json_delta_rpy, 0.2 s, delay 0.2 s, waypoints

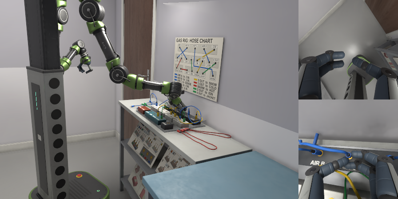R 544 -544 893, 61 -8 -79, -20 -98 -6, 0, tips 0 -7 127, 12 13 132, -12 -2 126. L 358 341 1058, 11 33 -94, 48 -84 -24, 16, tips 0 17 130, 12 -16 131, -12 -16 130. Base. Camera -692 -1406 1334, 71 66 -24, 69 -72 3

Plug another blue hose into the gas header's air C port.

{"right": {"position": {"x": -0.2, "y": -0.2, "z": 0.8}, "rotation": {"roll": 0.3, "pitch": 0.3, "yaw": 0.0}, "grip": 0.13, "thumb": {"thumb_x": 0.0, "thumb_y": -11.7, "thumb_z": 2.9}, "index": {"index_x": 0.0, "index_y": 2.2, "index_z": -1.9}, "middle": {"middle_x": 0.0, "middle_y": 18.4, "middle_z": 4.6}}, "left": {"position": {"x": 0.2, "y": -0.2, "z": 0.0}, "rotation": {"roll": -0.4, "pitch": -0.1, "yaw": -0.1}, "thumb": {"thumb_x": 0.0, "thumb_y": 0.5, "thumb_z": 0.2}, "index": {"index_x": 0.0, "index_y": 0.5, "index_z": 0.4}, "middle": {"middle_x": 0.0, "middle_y": 0.7, "middle_z": 0.4}}, "base": {"forward": -0.2, "left": -0.6, "turn_left": 0.0}}
